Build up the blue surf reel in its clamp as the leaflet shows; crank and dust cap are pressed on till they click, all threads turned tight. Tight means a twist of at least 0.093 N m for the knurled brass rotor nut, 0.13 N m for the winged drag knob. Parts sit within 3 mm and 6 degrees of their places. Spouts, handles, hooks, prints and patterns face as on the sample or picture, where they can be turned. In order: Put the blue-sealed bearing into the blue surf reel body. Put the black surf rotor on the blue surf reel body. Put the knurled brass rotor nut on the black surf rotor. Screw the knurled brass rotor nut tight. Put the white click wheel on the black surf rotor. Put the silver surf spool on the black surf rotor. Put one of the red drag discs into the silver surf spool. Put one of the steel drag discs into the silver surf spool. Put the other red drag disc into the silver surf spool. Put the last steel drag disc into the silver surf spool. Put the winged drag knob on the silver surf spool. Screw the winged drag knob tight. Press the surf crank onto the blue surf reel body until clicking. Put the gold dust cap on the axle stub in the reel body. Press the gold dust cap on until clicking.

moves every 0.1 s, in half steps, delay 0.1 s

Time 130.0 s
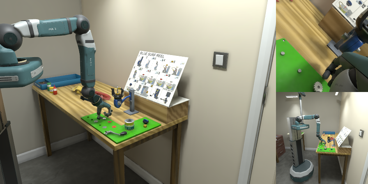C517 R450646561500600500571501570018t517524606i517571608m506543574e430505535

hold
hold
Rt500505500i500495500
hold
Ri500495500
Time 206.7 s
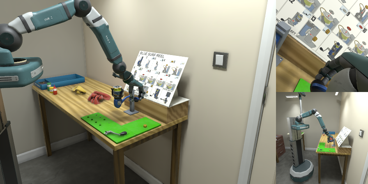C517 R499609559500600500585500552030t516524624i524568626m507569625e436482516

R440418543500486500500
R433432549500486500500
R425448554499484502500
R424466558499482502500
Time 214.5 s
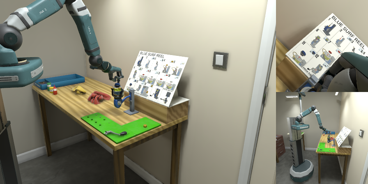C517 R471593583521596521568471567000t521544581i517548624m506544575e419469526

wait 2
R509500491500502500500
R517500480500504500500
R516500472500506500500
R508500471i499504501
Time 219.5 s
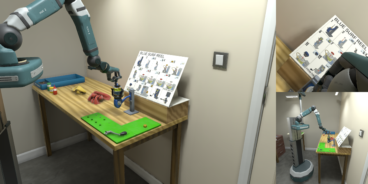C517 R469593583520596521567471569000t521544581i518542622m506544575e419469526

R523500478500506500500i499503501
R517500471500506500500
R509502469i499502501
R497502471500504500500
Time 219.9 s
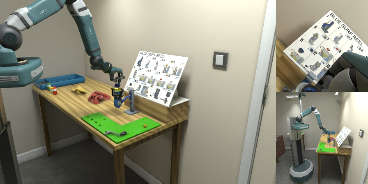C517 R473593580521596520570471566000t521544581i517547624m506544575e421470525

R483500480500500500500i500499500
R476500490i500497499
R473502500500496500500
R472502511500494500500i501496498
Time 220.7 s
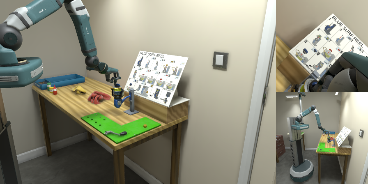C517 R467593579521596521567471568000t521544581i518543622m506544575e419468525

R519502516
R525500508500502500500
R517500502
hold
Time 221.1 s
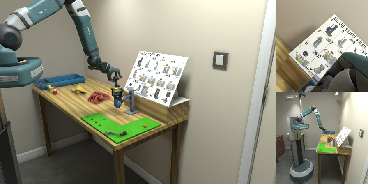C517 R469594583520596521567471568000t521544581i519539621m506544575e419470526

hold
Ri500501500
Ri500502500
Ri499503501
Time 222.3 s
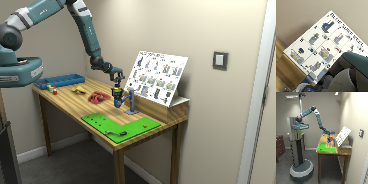C517 R473594581521596520569471566000t521544581i518544623m506544575e421470525

R502500487500502500500
R501500476500504500500
R496500473
R489500481
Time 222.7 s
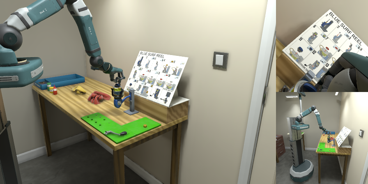C517 R473594578521596520570471565000t521544581i518546624m506544575e421469524

R491500491
R496502496
Ri500498499
hold
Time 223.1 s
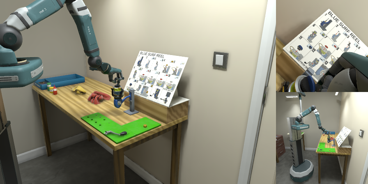C517 R472594576522596520570471565000t521544581i518546624m506544575e421469524

Ri500497499
Ri501496498
R494500499
R489500499i500498499
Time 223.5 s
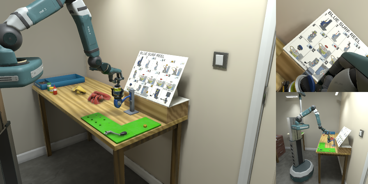C517 R472594576521596520570471565000t521544581i518546624m506544575e421469524

Ri500499499
R494500499i500499499
hold
Ri500499499
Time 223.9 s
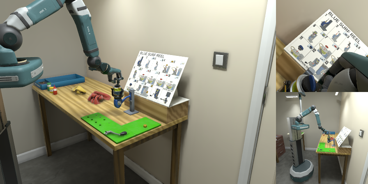C517 R471594575521596520570471565000t521544581i517548624m506544575e421468524

Ri501492497
R495500502500498500500i502490497
R492500503i502489496
R492500503i501492497
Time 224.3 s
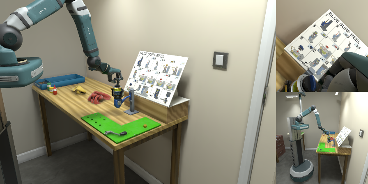C517 R471594576521596520570471565000t521544581i517547624m506544575e421468524

Ri502490495
Ri502490495
Ri502489495
Ri500491496
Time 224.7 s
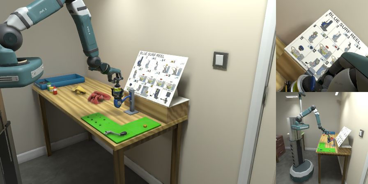C517 R471594576521596520570471565000t521544581i519545623m506544575e420468524

Ri501490495
R500494500500500500500i502489495
R508486502i502488494
R514474512495500506500i501488494
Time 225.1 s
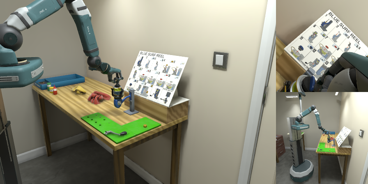C517 R471593576521596520570471565000t521544581i519542622m506544575e420468524

R521470520489500512500i502492496
R529488526486500515500i499506503
R531512527486500515500i498508504
R520530519i498508504
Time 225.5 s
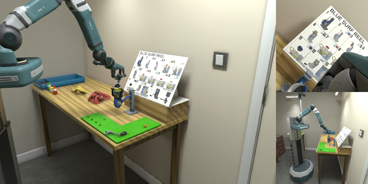C517 R475590580513598512572482567000t521543581i519538620m506544575e419466522

R507534508496500503500i499508503
R500528500500500500500i499503501
R499518497i500502501
R500510496i500502501
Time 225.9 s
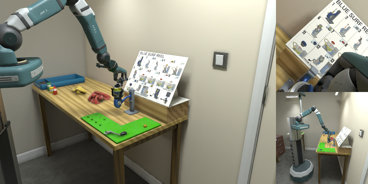C517 R477596581510599509572486568000t521544581i518545624m506544575e422471525

R502504492500502500500
R501502489i499503501
R502502487
R501502489
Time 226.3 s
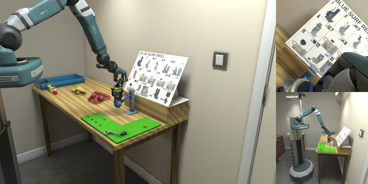C517 R477597580510599509573486567000t521544581i517547624m506544575e422471525

R499502488500502500500i499502501
R500502487
R500502487
R499502488
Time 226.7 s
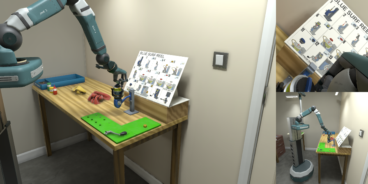C517 R477597578511599509574486566000t521544581i517547624m506544575e423471524

R498498490
R498488495
R502478496500502500500
R516474495500504500500
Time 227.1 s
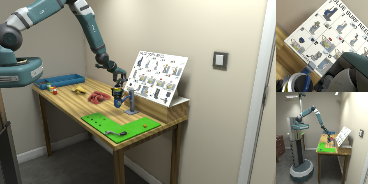C517 R477595577511599509574486566000t521544581i517547624m506544575e422469523

R528482494500504500500i500501500
R522508496500504500500
R508532493
R495530484i500502501
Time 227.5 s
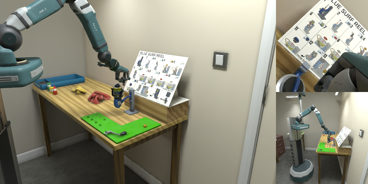C517 R481594575510599509576486564000t521544581i518546624m506544575e423468521

R486514475500502500500i500502501
R479504471
R473500473
R470500480
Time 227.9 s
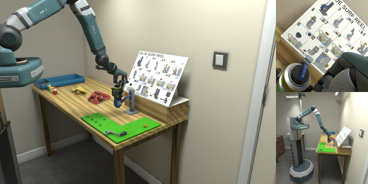C517 R477597571511599509576486563000t521544581i518548625m506544575e424470521

R467500485500498500500
R469500491500496500500
R471500496
R475502501499496502500
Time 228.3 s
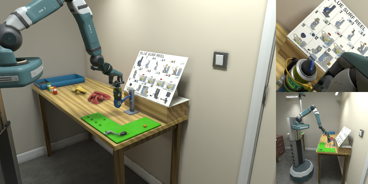C517 R471597568511599509575486564000t521544581i518548625m506544575e422467521

R479500503
R483500503500496500500
R485500503i499500500
R487500504500498500500
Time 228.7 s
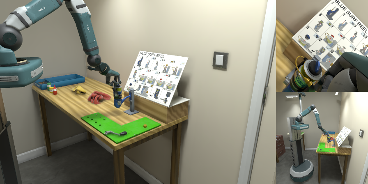C517 R467597568511599509574486566000t521544581i518548625m506544575e420466521

R491500504500498500500
R493500505
R494500504500498500500
R495500502
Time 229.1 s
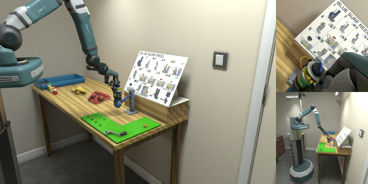C517 R465597569510599509573486567000t521544581i517548625m506544575e420466522

R496500503
R496500503
hold
R497500501i500499500
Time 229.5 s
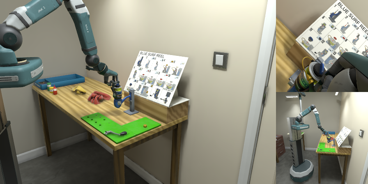C517 R464597570510599510572486568000t521544581i517548625m506544575e419466522

R497500501
hold
hold
hold
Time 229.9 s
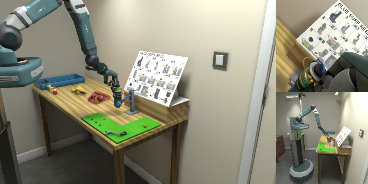C517 R464597570510599510572486568000t521544581i517548625m506544575e419466523

hold
R499500502
R496500503500498500500
R496500503
R496500503i500499500
R496500503
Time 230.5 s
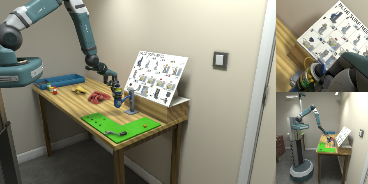C517 R463597570510599510572486568000t521544581i517548625m506544575e419466523

R496500503
R496500503500498500500i500501500
R496500503
hold
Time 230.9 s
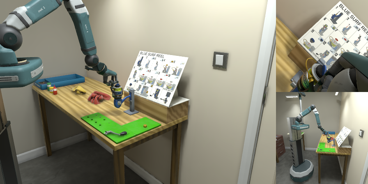C517 R463597571510599510571486569000t521544581i517547624m506544575e419466523

hold
Ri499502501
Ri499503501
hold
hold
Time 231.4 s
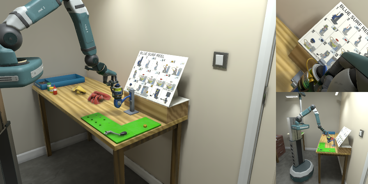C517 R462597571510599510571486569000t521544581i517548624m506544575e418466523

R503496495
R505490491500502500500
R508476488500504500500i500501500
R514464487499504502500i500499500
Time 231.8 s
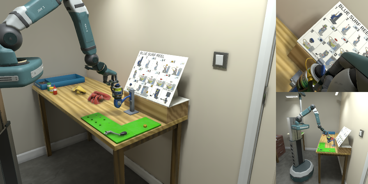C517 R463596570510599510572486568000t521544581i517548625m506544575e418465523

R523454485495506504500
R535452489494506508500i500501500
R536464491491506509500
R530480495494504508500
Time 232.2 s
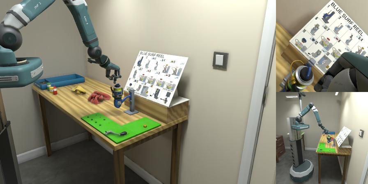C517 R468587567507600506575491565000t521544581i517547624m506544575e416459517

R516492499495502504500
hold
hold
R501500498
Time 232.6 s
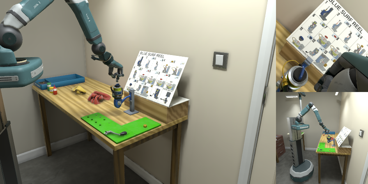C517 R471585567504600503576495565000t521544581i517548624m506544575e416457515

hold
hold
R508502511495500504500
R519504525492500512500
R529510544484498519500
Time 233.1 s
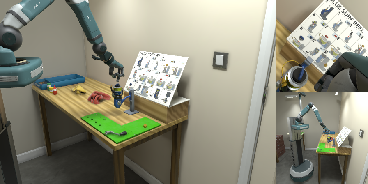C517 R472585568502600501576498565000t521544581i517548624m506544575e416458516

R536514557478496525500
R540516563475496528500
R538520557477496527500
R526534538485498517500
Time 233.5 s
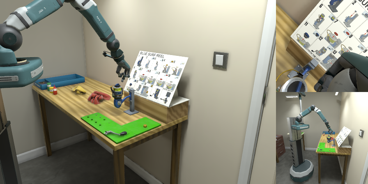C517 R479588579483597485573522565000t521544581i517548624m506544575e421467522

R512548517
R503554504
R497550501500500500500
R496534507500498500500
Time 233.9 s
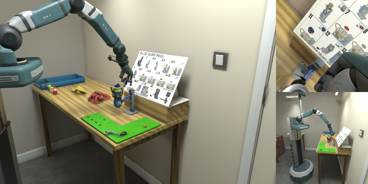C517 R481598583478596480571529564000t521544581i517548624m506544575e426480527

R494518512
R494506512501498498500
R493500510501498498500
R495500509500498500500
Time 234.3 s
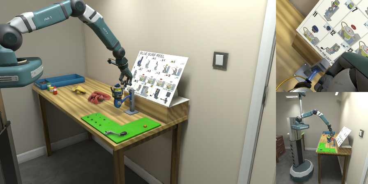C517 R480602585479596480570529565000t521544581i517548624m506544575e427483529

R496500507500498500500
hold
R497498501
R497498501
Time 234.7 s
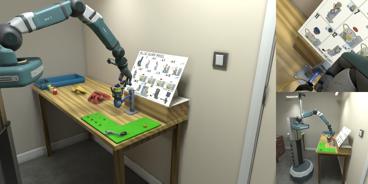C517 R479602586479596480569529566000t521544581i517548624m506544575e426484530

R498500504
R498500504
R497500501500498500500
hold
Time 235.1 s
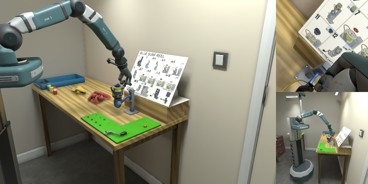C517 R479602587479596480569529566000t521544581i517548624m506544575e426484530

R500500500
hold
hold
R504496497500502500500
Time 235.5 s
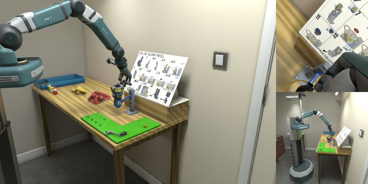C517 R479602587479596480569529567000t521544581i517548624m506544575e426484530

R510488494
R513470493500502500500
R510454489500502500500
R506440483501504498500
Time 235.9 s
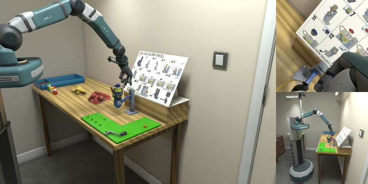C517 R481598586479596480570529566000t521544581i517548624m506544575e426482529

R501436476505504494500
R482454460514504487500
R465476442520504479500
R456486433523504473500
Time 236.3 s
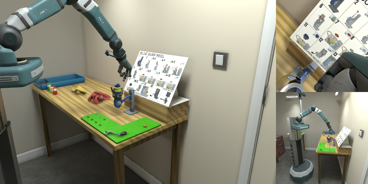C517 R479587580485598487573519565000t521544581i517548624m506544575e422470524

R457490435523504473500
R467494450517502480500
R479496467511502488500
R490498484
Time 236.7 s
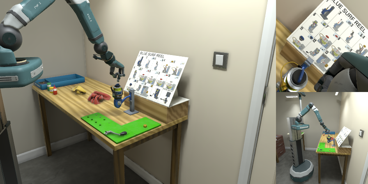C517 R472585568503600502576497565000t521544581i517548624m506544575e417459516

R496502494501500498500
hold
hold
hold
hold
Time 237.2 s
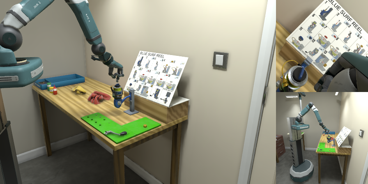C517 R471585567504600503576495565000t521544581i517548624m506544575e416458515

R504502509
R511504523504498497500
R521510542505496494500
R527518557507496490500
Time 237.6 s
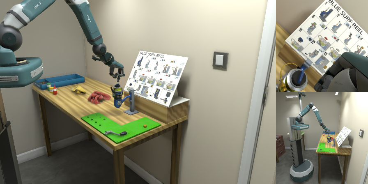C517 R473586570505600505576493565000t521544581i517548624m506544575e417459516

R525528548506496492500
R514538530505498496500
R504538513
R500532504
